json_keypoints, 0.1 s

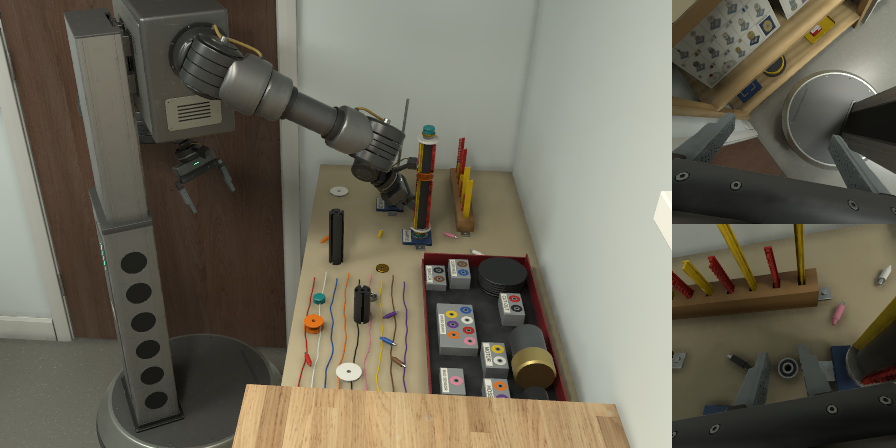R 628 -169 806, 68 -22 -70, -30 -95 0, 33. L 134 105 807, 30 -34 -89, -95 -18 -25, 110. Base. Camera -273 -1612 1814, 35 77 -53, 91 -41 1
{"right": {"points": [546.4, -143.0, 890.0, 636.5, -143.4, 806.4, 620.3, -194.3, 806.3]}, "left": {"points": [97.7, 146.5, 914.0, 72.1, 93.5, 790.9, 195.7, 117.0, 823.7]}, "base": [0.0, 0.0, 0.000]}

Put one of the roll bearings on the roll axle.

{"right": {"points": [546.0, -142.0, 886.6, 636.2, -142.2, 803.1, 620.1, -193.2, 802.9]}, "left": {"points": [97.8, 146.7, 913.9, 72.2, 93.6, 790.9, 195.7, 117.1, 823.6]}}
